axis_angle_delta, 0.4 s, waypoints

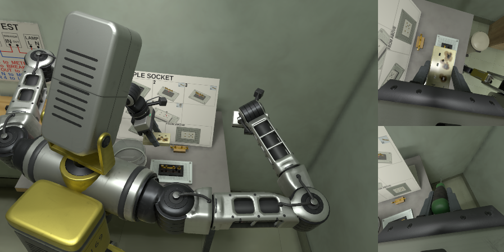R 509 -318 255, 64 -1 -77, 16 -98 14, 29. L 392 -15 172, 14 -40 -90, -94 -33 0, 51. Base. Camera -283 -329 925, 71 21 -68, 35 -93 8

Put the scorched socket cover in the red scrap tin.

right position: 0.0 0.0 0.0; rotation: -0.54 -0.70 -0.46 0.1; gripper: 0.0
left position: -0.3 14.8 -0.1; rotation: 0.74 0.67 0.00 0.3; gripper: 4.1
base: 0.0 0.0 0.0
